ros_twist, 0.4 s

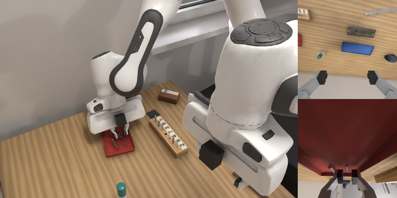R 593 -437 825, 8 43 -90, -98 19 0, 16. L 612 -24 1112, 1 -1 -100, 1 100 -1, 80. Camera 913 140 1554, -46 -60 -66, -79 61 0

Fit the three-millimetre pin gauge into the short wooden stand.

right_twist: {linear: {x: -0.038, y: 0.025, z: 0.155}, angular: {x: -0.05, y: 0.01, z: 0.01}}
right_gripper: {position: 0.016}
left_twist: {linear: {x: -0.118, y: -0.083, z: -0.078}, angular: {x: -0.13, y: -0.24, z: -0.41}}
left_gripper: {position: 0.072}
